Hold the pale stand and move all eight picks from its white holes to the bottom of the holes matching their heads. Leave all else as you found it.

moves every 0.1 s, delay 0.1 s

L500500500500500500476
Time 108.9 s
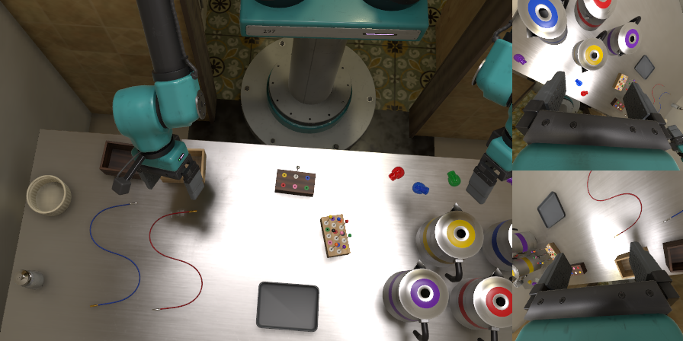C575 R455761315519586453411535529094 L602736309492588453412472462094

R499500494498499502500
R497499484495497504500 L499501499
R496499475492495506500 L497502498500501500500
R496498467489494507500 L496503498499503500500
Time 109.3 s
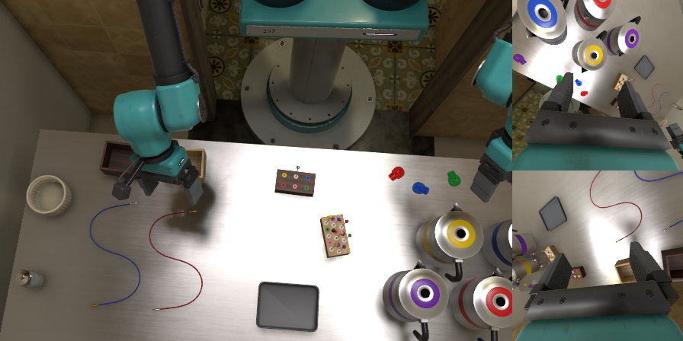C575 R454761310517585449409533525094 L602737308492588453412472462070

R498497465487493508500 L494504497499503500500
R500496464487492508500 L492505496498504500500
R503496465487491507500 L490506495498505501500
R507495466487490506500 L489507495498505501500
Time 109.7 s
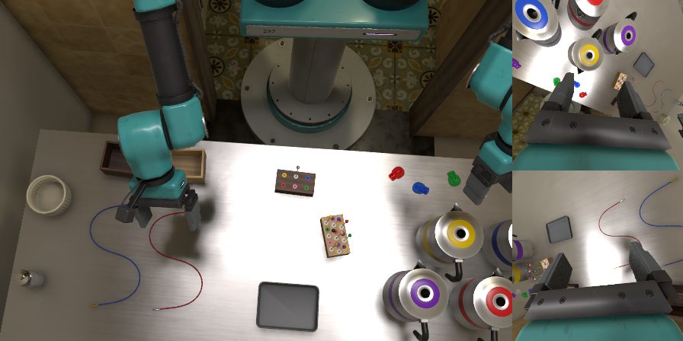C575 R454760295514576437404525508094 L599739307489587451410471468070

R510496468487489505500 L487508494498506500500
R512495470487489505500 L486509494497507500500
R515496472488488504500 L484510493497508501500
R519495474488487504500 L483510494497508501500
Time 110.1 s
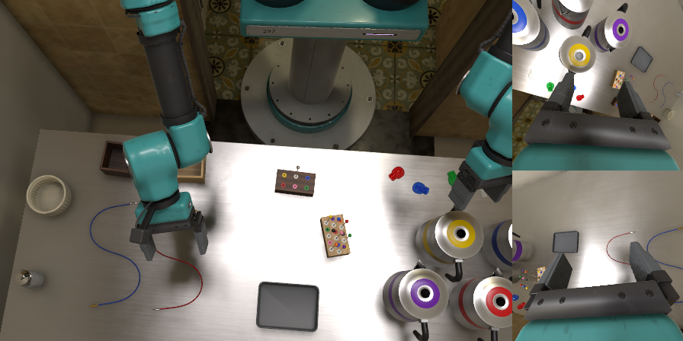C575 R459758281520564426402516488094 L593742304484585450407469478070

R521497476489487503500 L482511494497508501500
R523498479489487502500 L483510495496508501500
R524500482490486501500 L483510495496508501500
R526500485490485501500 L483510495497508501500
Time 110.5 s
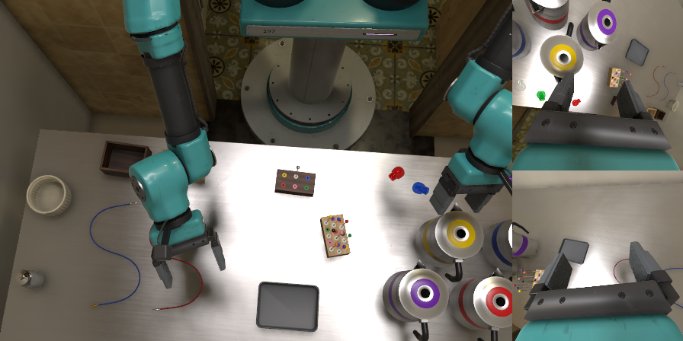C575 R468757270532553422406508467094 L585747302477582448406467491070

R528501488491485501500 L483510496497508501500
R529503490492485501500 L482511496497508501500
R530504494493485500500 L482511497496508502500
R530505497493484500500 L483510497496507502500
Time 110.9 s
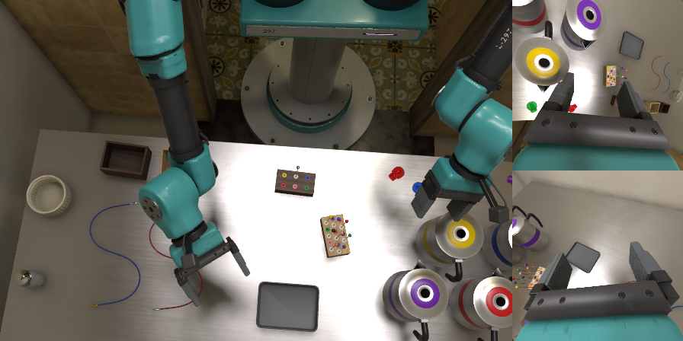C575 R481758265549544425416501446094 L577751300469579447406466504070

R530507499494483500500 L483510498497507501500
R530508502495483499500 L482510498497508501500
R530509505495483499500 L483510499496508502500
R529511507496484499500 L483510499496507502500
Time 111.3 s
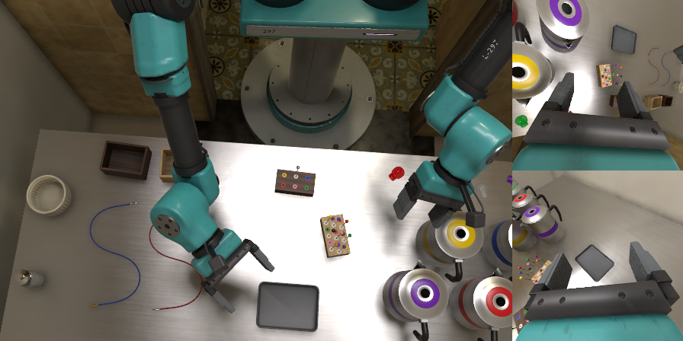C575 R494760265567538436432496427094 L570756299461576447408465517070

R528512510497483499500 L483510499496507502500
R527513512498483499500 L482510500496507501500
R526515514499483499500 L483509501497507501500
R525516516499483499500 L482509501497508502500
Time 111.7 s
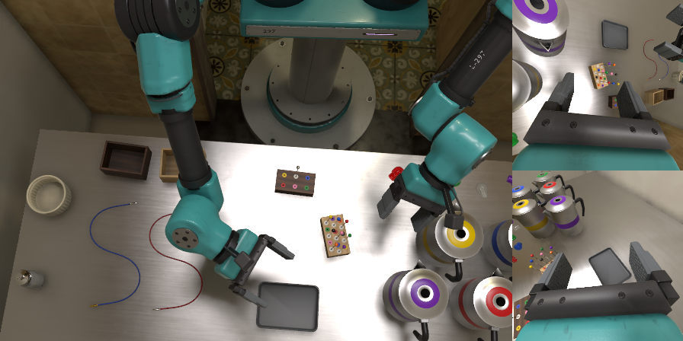C575 R507766270581535453453493412094 L562760299454572448411464529070

R523517519500482499500 L483510501496508502500
R521519520501482499500 L484509502496507502500
R520521522501483500500 L485508502497506502500
R518522523501483500500 L487507502497505502500
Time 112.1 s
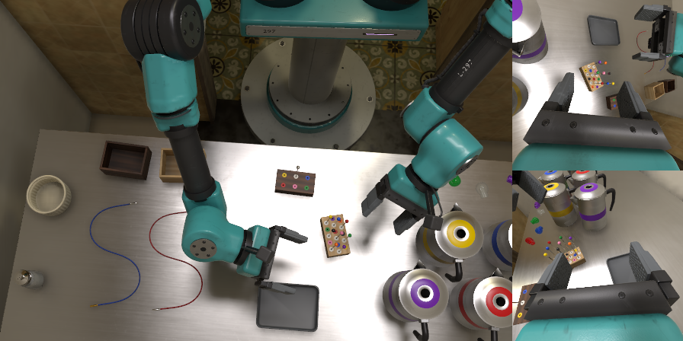C575 R517774278591534477478494403094 L555764299446568450416463540070

R516524524502483500500 L488506502497505502500
R514526525503483500500 L490505502498504502500
R512526524503484500500 L492504501499503501500
R510526521503486500500 L494503501499503501500
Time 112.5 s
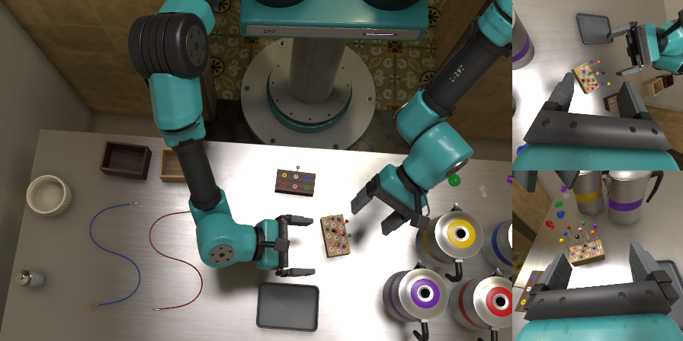C575 R524785289594534502503497400094 L550767300441564451420463547070

R508524516503490500500 L496502501
R506521509502495500500 L497502501499501500500
R503513503
hold
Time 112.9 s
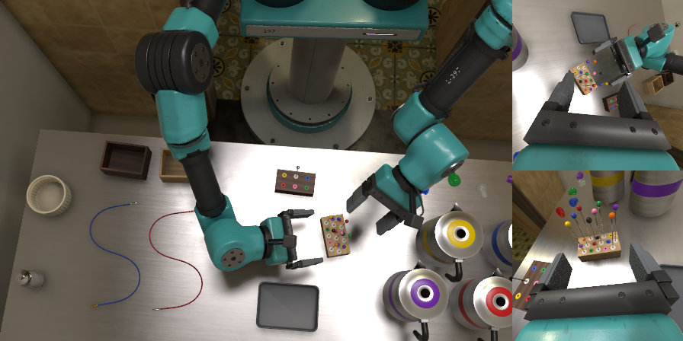C575 R527794295593534514515500401094 L548768301439563452422463550070

hold
R500500500 L500500499500500500492
R502502500 L500501498
R504504501500499500500 L499502496500500500492
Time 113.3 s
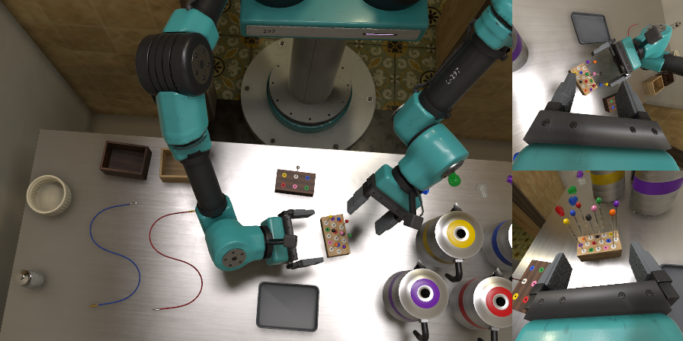C575 R527795295593534514515500401094 L548768300439563452422463550062

R508508502 L498504492500500501492
R511512502 L496507489500500501492
R514513502 L496508486500500500491
R514510502 L495508485
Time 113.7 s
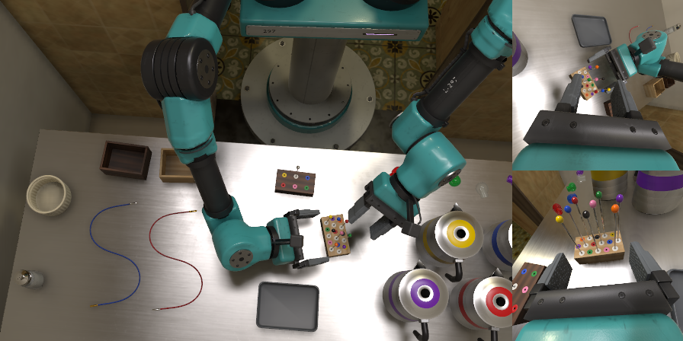C575 R531799296593534515516500401094 L547770296439563452422463550045

R512506502 L495508486
R510504502 L496507487
R507502501 L498505491
L499502495501500500500
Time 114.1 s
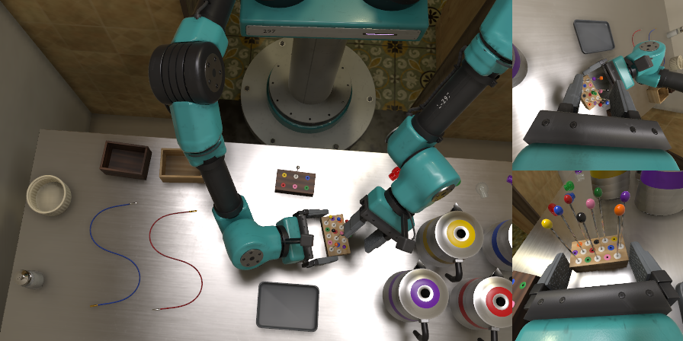C575 R536802296593534515516500401094 L545773290439563452422463550045

L499501498
hold
hold
R500500501500500500492
hold
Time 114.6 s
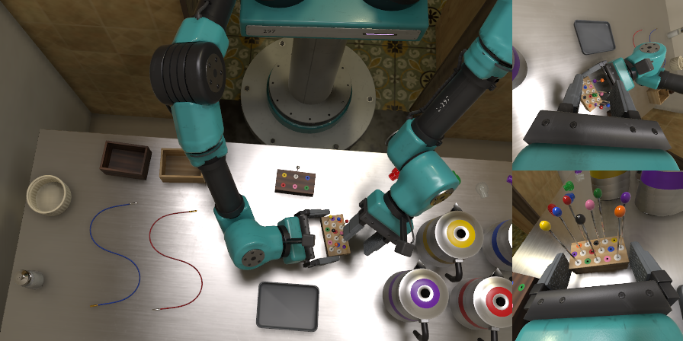C575 R537802296593534515516500401094 L544774290439563452422462550045

R500500500500500500492
R500500500500500500492
hold
R500500500500500500492
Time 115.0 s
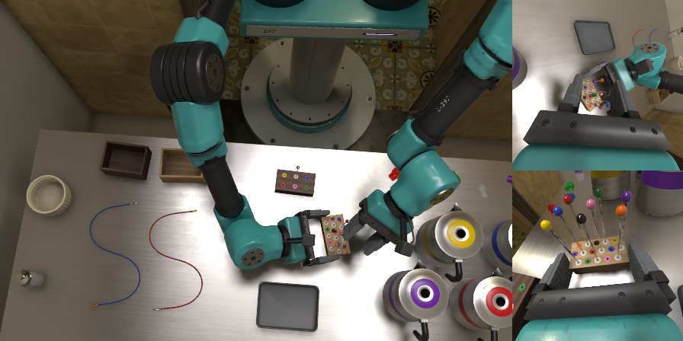C575 R537802297593534515516500401090 L544774290439563452422462550045

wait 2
L500500500500500500497
L500500501
L500501501500500500497
L500502501
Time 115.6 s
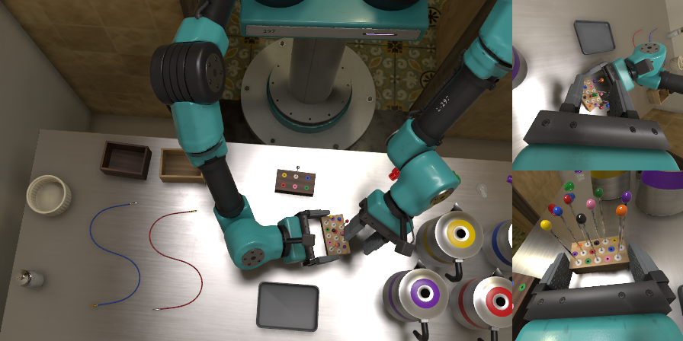C575 R537802297593534515516500401090 L544774290439563452422462550042

L499505502500500500497
L497508502
L496510502500500500497
L497510502
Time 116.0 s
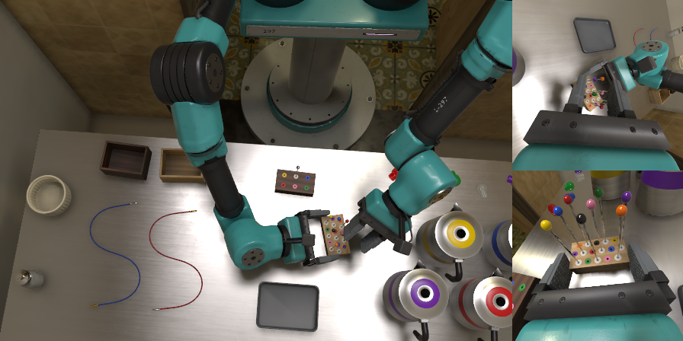C575 R537802297593534515516500401090 L544776291439563452422462550036

L497508502499500500497
L497506501
L498503501500500500497
L500501500
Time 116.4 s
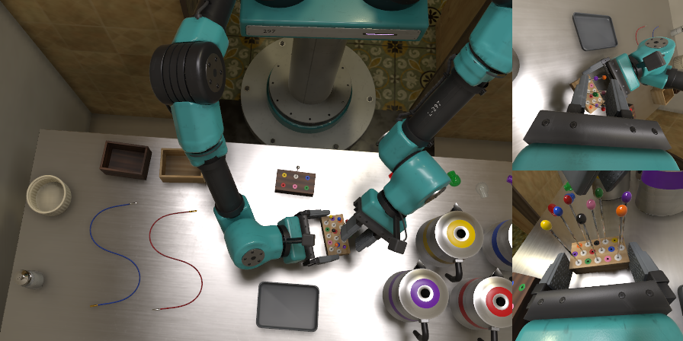C575 R537802297593534515516500401090 L543779291439563452422463550030

L500500500500500500497
hold
L500500500500500500497
hold
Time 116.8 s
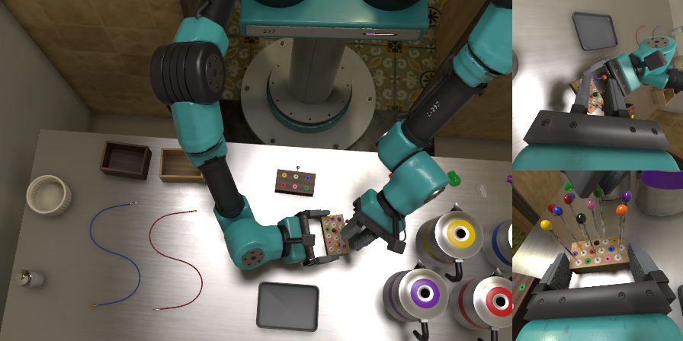C575 R537802297593534515516500401090 L542780291439563452422462550024

L500500500500500500497
hold
L500500500500500500497
hold
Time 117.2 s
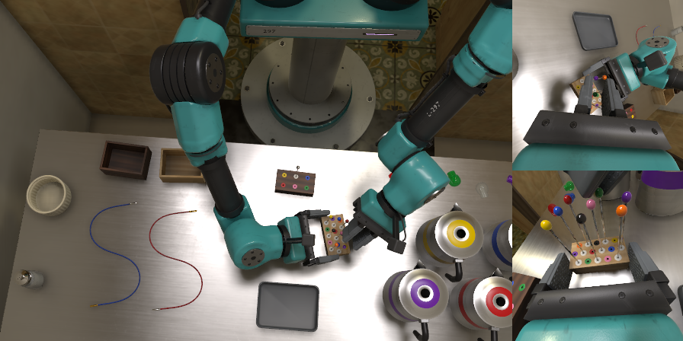C575 R537802297593534515516500401090 L542780291439563452422462550018

L500500500500500500497
hold
L500500500500500500497
hold
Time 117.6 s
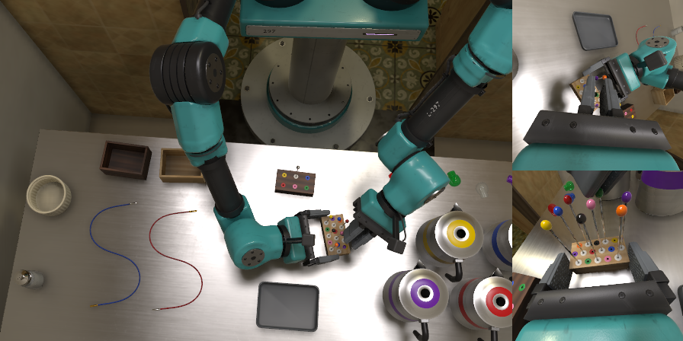C575 R537802297593534515516500401090 L542780291439563452422462550012

L500500500500500500497
hold
hold
hold
L500496500
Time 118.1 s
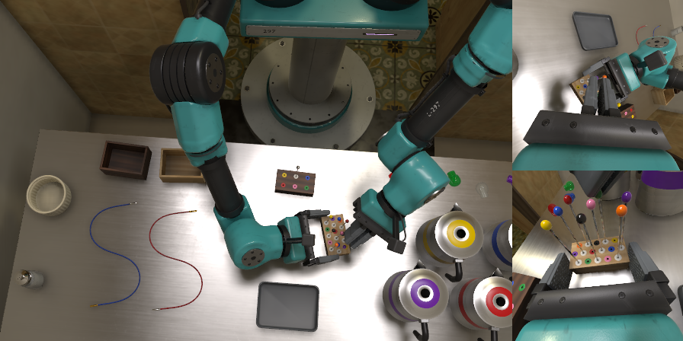C575 R537802297593534515516500401090 L542780291439563452422462550006

L500490499
L500480499
L500472500
L500464500
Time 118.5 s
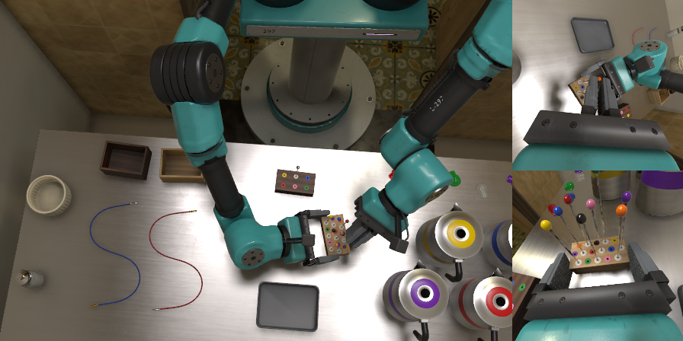C575 R537802297593534515516500401090 L542773291439563452422462550006

L500461500
L500462500
L499468501
L493478505
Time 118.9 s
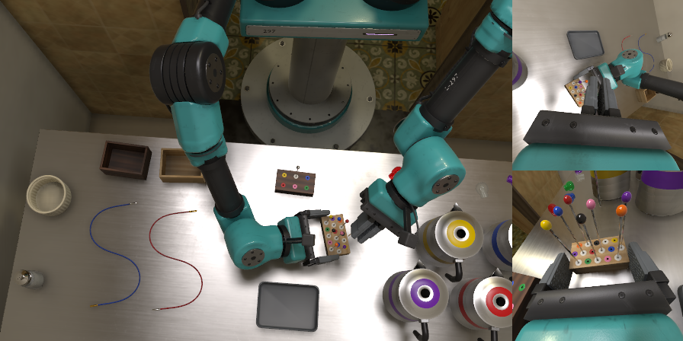C575 R537802297593534515516500401090 L542757291439563452422463550006

L487487509
L481494512
L480501514
L486510510
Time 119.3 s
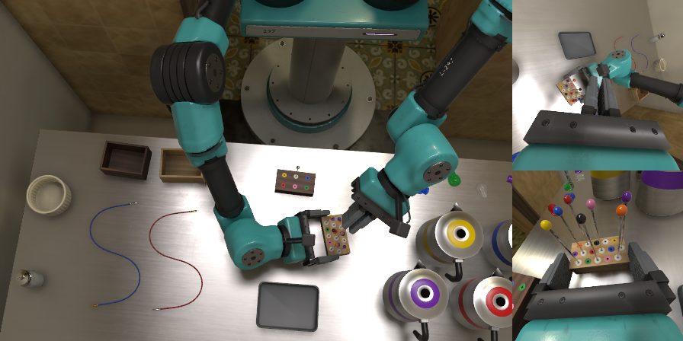C575 R537802297593534515516500401090 L536752296439563452422462550006

L494518504
L498526501
L499532500
L500532500
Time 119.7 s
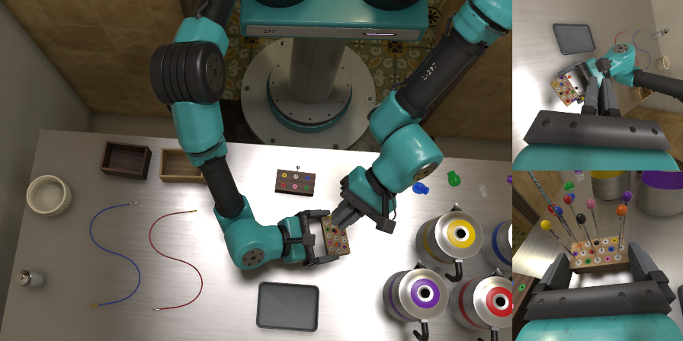C575 R537802297593534515516500401090 L533761298439563452422462550006

L501528500
L500519500
L500510500
L500503500
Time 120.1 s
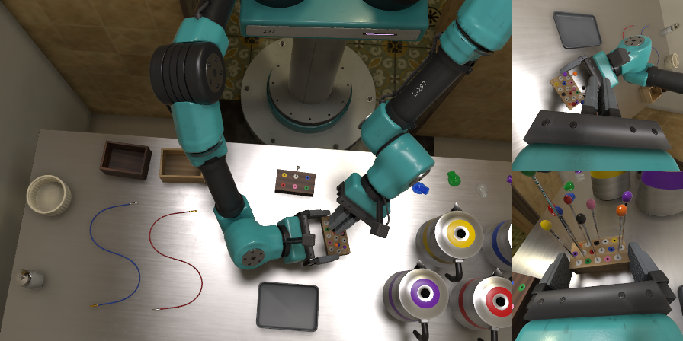C575 R537802297593534515516500401090 L533772298439563452422462550006

hold
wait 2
L500501500
L500502500
L500503500
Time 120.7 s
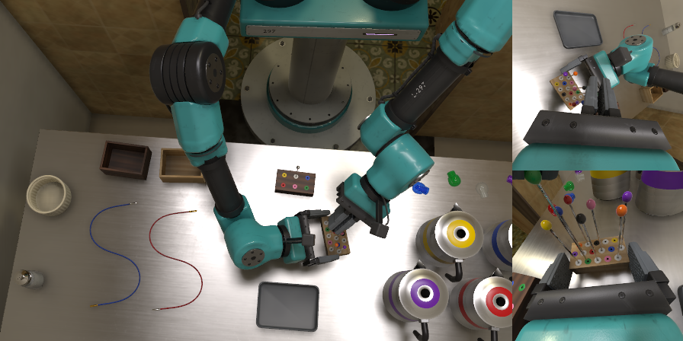C575 R537802297593534515516500401090 L533772298439563452422462550006

L500505500
L500506500
L500505500
L500505500
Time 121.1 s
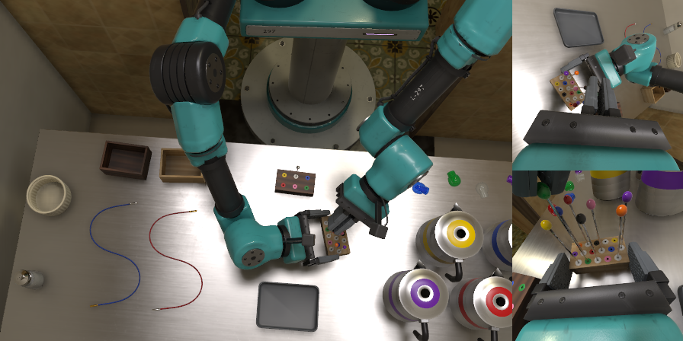C575 R537802297593534515516500401090 L533774298439563452422462550006

L500505500
L500506499
L500506499
L500506500
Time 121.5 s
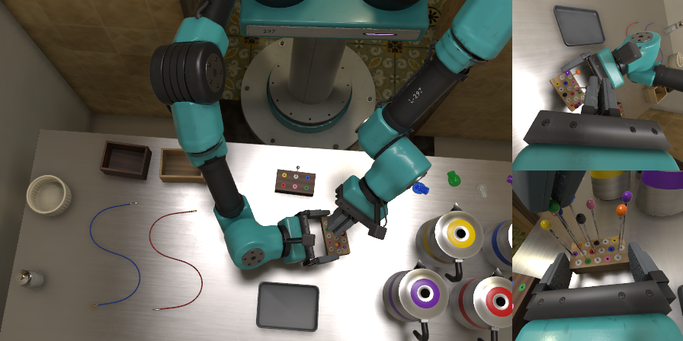C575 R537802297593534515516500401090 L533777297439563452422462550006

L500505501
L500505500
L500504500
L500503500
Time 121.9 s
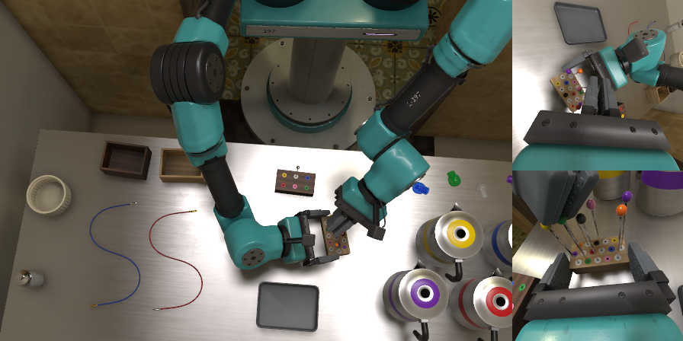C575 R537802297593534515516500401090 L533779297439563452422462550006

hold
hold
L500500500500500500508
L500499500
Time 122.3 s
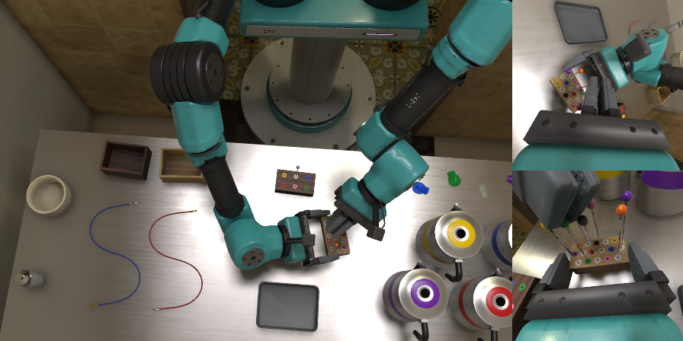C575 R537802297593534515516500401090 L533780297439563452422462550006

L502495499
L503492498
L505489496
L507488495499500501500
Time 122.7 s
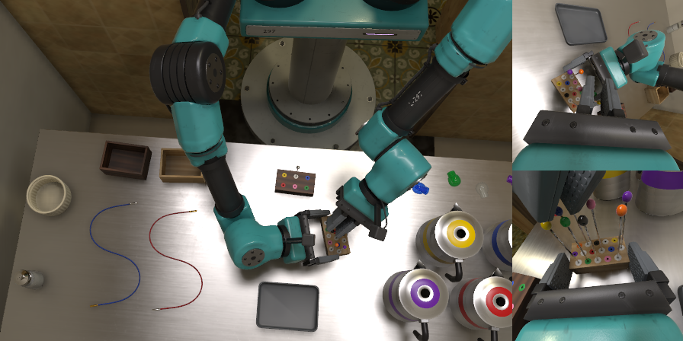C575 R537802297593534515516500401090 L534778297439563452422462550014

L511492491496498502500
L514497488495497503500
L510500490496498503500
L506502494497499502500
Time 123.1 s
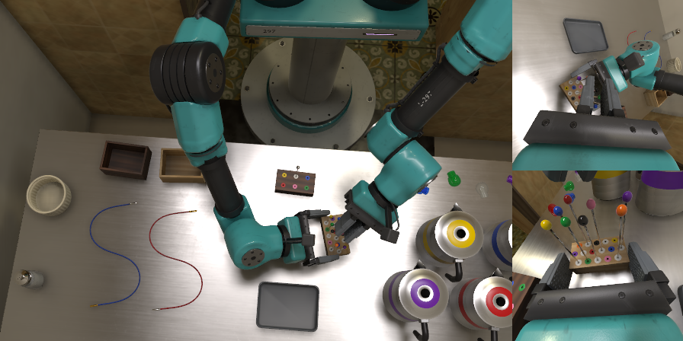C575 R537802297593534515516500401090 L538774293438559448422462550014

L501505498498499501500
L498507501
L497509503
L497510503
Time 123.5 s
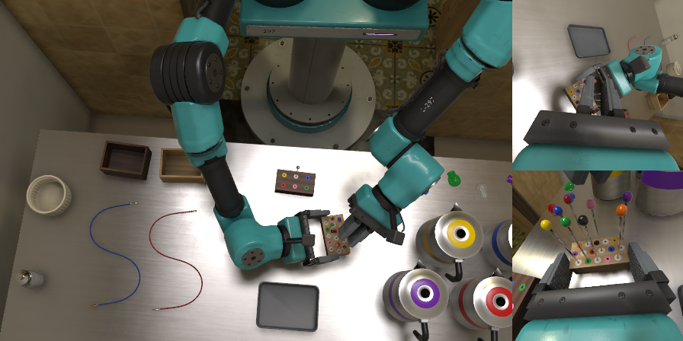C575 R537802297593534515516500401090 L539776292438556445422462550014

L497508502
L498504501
hold
L500501500
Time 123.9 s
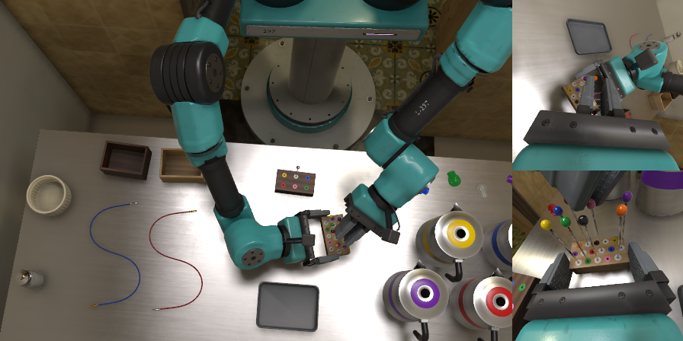C575 R537802297593534515516500401090 L538780293438556445422462550014

L500501500500500500497
hold
L500500500500500500497
L500500500500500500497
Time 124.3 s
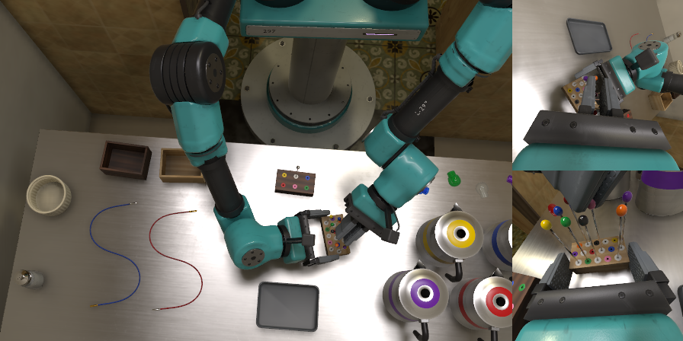C575 R537802297593534515516500401090 L538780293438556445422462550011

hold
L500500500500500500497
hold
hold
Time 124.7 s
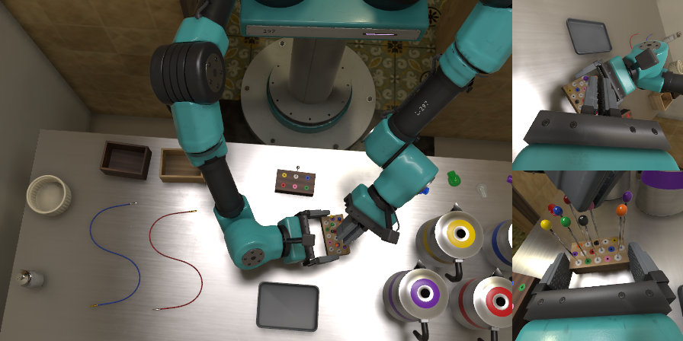C575 R537802297593534515516500401090 L538780293438556445422462550007

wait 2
L500496499
L499492499
L499487499
L500483499
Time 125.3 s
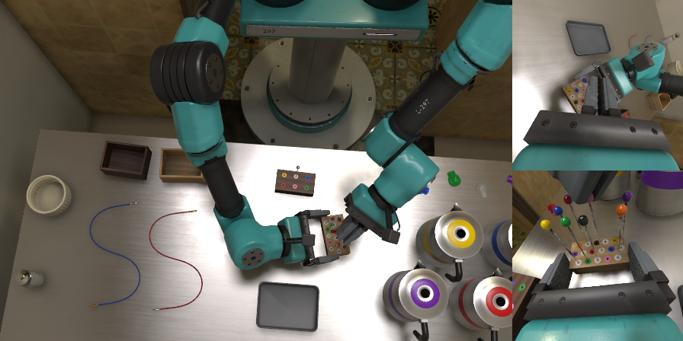C575 R537802297593534515516500401090 L538778293438556445422462550006

L500484500
L499488500
L496493497
L493498495
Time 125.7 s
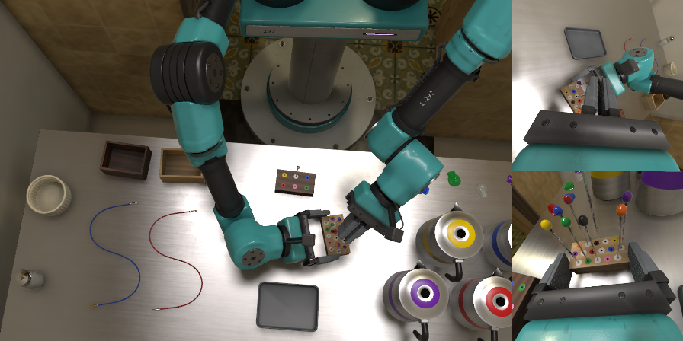C575 R537802297593534515516500401090 L538771292438556445422462550006

L492501495
L493501495
L495502497
L498503499
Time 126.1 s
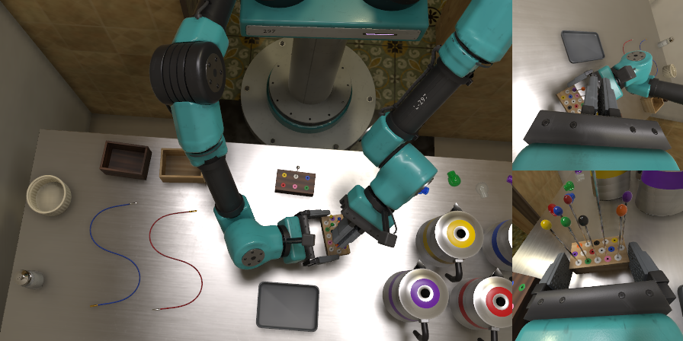C575 R537802297593534515516500401090 L535771290438556445422462550006

hold
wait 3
L501501500
L501503500
L500505500
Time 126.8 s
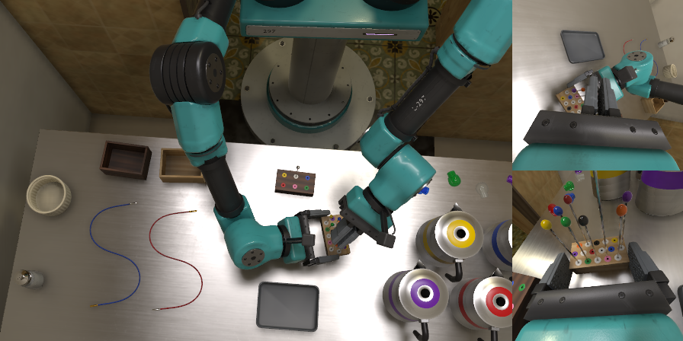C575 R537802297593534515516500401090 L535772290438556445422462550006

L500505500
L500505500
L500505500
L500506500
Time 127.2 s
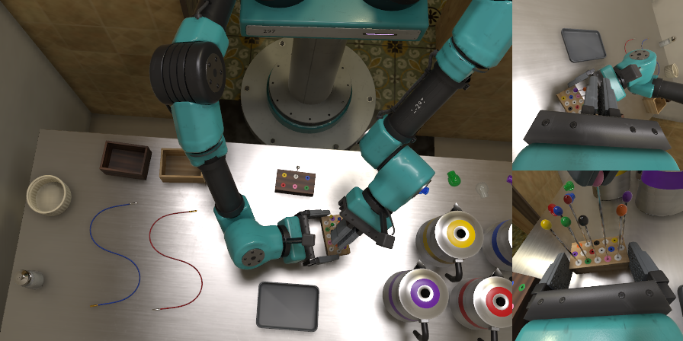C575 R537802297593534515516500401090 L535774290438556445422462550006

L500506500
L500505500
L500505500
L500506500
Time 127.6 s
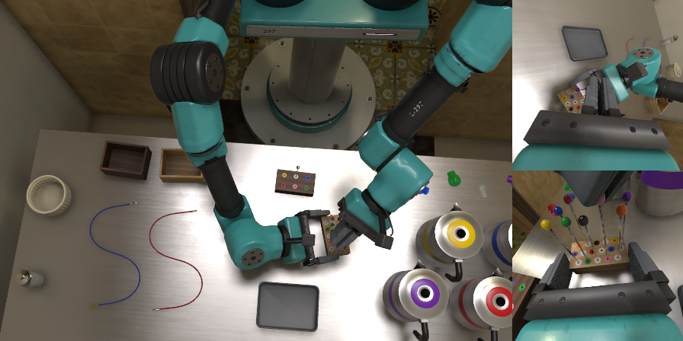C575 R537802297593534515516500401090 L535777290438556445422462550006

L500506500
L500505500
L500503500
L500502500
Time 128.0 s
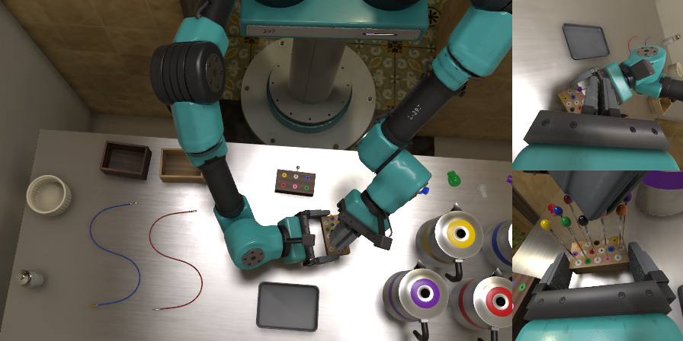C575 R537802297593534515516500401090 L535779290438556445422462550006

hold
hold
L500499500500500500508
L500498500
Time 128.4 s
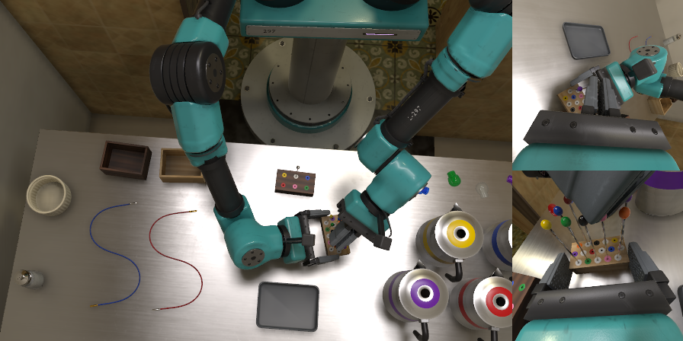C575 R537802297593534515516500401090 L535780290438556445422462550006

L502495499
L503492498
L505489499500501500500
L508488502500503500500
